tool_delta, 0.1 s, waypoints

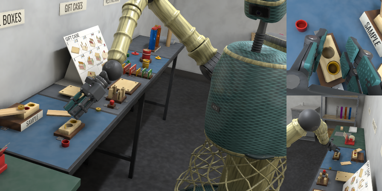R -201 595 1164, -57 65 -50, -66 0 75, 35. Base. Camera 1485, 5 39 92, 99 -14 0

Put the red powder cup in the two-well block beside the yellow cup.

R525470514521500482514 B500500499
